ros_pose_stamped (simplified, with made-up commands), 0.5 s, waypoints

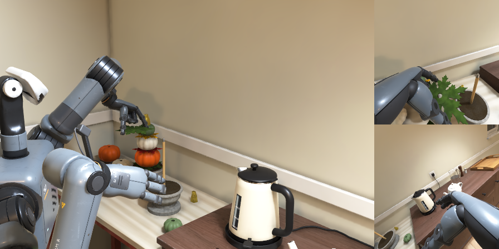R 360 -202 402, 12 84 -53, 97 -20 -10, 96, tips 17 -13 122, 29 106 123, 6 107 125, -18 107 121. L 365 532 299, 26 -32 -91, -77 -64 1, 66, tips 16 11 122, 28 -99 125, 6 -45 64, -13 -42 57. Base. Camera 355 -1151 833, 12 95 -29, 99 -13 1
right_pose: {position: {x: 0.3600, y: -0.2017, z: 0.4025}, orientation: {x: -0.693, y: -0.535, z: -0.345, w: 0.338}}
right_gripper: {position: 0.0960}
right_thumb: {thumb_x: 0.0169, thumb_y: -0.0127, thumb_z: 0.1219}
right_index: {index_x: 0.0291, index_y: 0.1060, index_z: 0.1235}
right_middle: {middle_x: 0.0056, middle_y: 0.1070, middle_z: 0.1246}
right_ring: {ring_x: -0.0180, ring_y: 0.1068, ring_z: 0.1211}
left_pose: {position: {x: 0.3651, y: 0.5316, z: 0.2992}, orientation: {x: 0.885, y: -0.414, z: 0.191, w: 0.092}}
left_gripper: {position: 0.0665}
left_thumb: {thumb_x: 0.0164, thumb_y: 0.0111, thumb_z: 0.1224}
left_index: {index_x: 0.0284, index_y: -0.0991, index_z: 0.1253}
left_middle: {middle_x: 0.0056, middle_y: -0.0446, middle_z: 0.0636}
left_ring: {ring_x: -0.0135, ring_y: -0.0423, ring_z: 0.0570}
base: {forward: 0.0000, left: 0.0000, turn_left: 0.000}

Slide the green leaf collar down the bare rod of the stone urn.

right_pose: {position: {x: 0.3596, y: -0.2019, z: 0.4026}, orientation: {x: -0.691, y: -0.538, z: -0.345, w: 0.339}}
right_thumb: {thumb_x: 0.0168, thumb_y: -0.0127, thumb_z: 0.1219}
left_pose: {position: {x: 0.4066, y: 0.5239, z: 0.3104}, orientation: {x: 0.851, y: -0.479, z: 0.187, w: 0.109}}
left_gripper: {position: 0.0505}
left_thumb: {thumb_x: 0.0179, thumb_y: -0.0003, thumb_z: 0.1254}
left_index: {index_x: 0.0274, index_y: -0.0887, index_z: 0.1267}
left_middle: {middle_x: 0.0056, middle_y: -0.0446, middle_z: 0.0635}
left_ring: {ring_x: -0.0134, ring_y: -0.0423, ring_z: 0.0569}
base: {forward: -0.0001, left: 0.0000, turn_left: 0.001}
